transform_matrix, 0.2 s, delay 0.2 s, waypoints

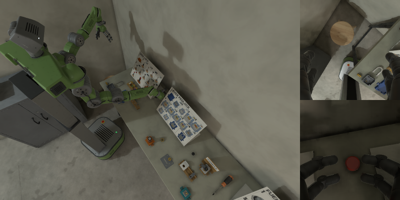R 628 -530 35, 56 -33 -76, -51 -86 0, 37, tips 18 -27 131, 18 26 131, -18 26 130, -18 -26 130. L 671 279 353, 1 1 -100, 31 -95 0, 126, tips 18 74 147, 18 -74 147, -18 -74 147, -18 74 147. Base. Camera -105 -870 1213, 43 32 -84, 59 -81 -1
right matrix: 0.660 -0.506 0.555 0.628 -0.385 -0.863 -0.328 -0.530 0.645 0.003 -0.764 0.035; gripper: 0.037; thumb: 0.018 -0.027 0.131; index: 0.018 0.026 0.131; middle: -0.018 0.026 0.130; ring: -0.018 -0.026 0.130
left matrix: 0.952 0.306 0.005 0.671 0.306 -0.952 0.005 0.279 0.007 -0.003 -1.000 0.353; gripper: 0.126; thumb: 0.018 0.074 0.147; index: 0.018 -0.074 0.147; middle: -0.018 -0.074 0.147; ring: -0.018 0.074 0.147
base: 0.000 0.000 0.000

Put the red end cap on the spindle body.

right matrix: 0.644 -0.543 0.539 0.645 -0.415 -0.839 -0.351 -0.540 0.643 0.003 -0.766 0.031; gripper: 0.042; thumb: 0.018 -0.029 0.132; index: 0.018 0.028 0.131; middle: -0.018 0.029 0.130; ring: -0.018 -0.029 0.130
left matrix: 0.952 0.306 0.004 0.671 0.306 -0.952 0.004 0.279 0.006 -0.003 -1.000 0.354
